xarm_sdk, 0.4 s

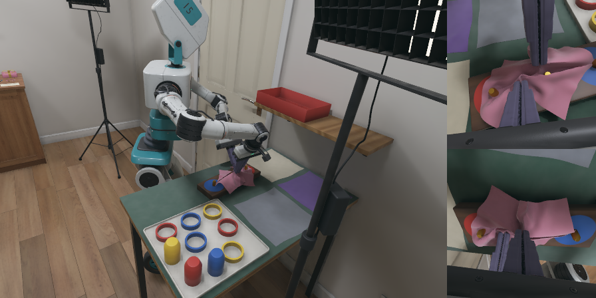R 365 -314 82, -18 35 -92, -88 -48 -1, 2. L 378 -259 49, 30 -56 -77, -88 -47 0, 2. Base. Camera 152 -1280 723, 13 87 -48, 99 -10 8
right.set_servo_cartesian([365.4, -314.4, 81.7, -179.6, 23.5, -61.4])
right.set_gripper_position(12)
left.set_servo_cartesian([377.5, -259.0, 48.9, 179.9, -39.5, -62.0])
left.set_gripper_position(13)
base.move(0.0, 0.0, 0.0)

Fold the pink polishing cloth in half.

right.set_servo_cartesian([363.7, -314.5, 94.4, -180.0, 24.4, -61.3])
right.set_gripper_position(2)
left.set_servo_cartesian([378.8, -255.1, 29.1, 180.0, -37.2, -61.5])
left.set_gripper_position(0)
base.move(-0.2, 0.0, 0.0)
